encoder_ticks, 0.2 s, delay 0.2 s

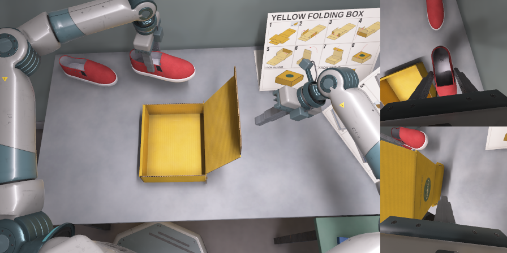R joints 103 44 -98 89 -50 80 19, 608 -169 228, -21 50 -84, 33 -77 -54, 0. L joints 107 33 -106 79 105 -87 145, 706 234 195, 1 1 -100, 98 18 1, 67. Torso joints 647. Base. Camera 200 -139 1080, 34 17 -93, 39 -92 -3
3223,2544,936,3061,1476,2953,2268,0,3268,2419,846,2948,3237,1063,3694,67,647,0,0,2048

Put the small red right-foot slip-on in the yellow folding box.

3223,2544,936,3061,1476,2954,2268,0,3278,2409,881,3147,3238,1075,3506,58,647,0,0,2048
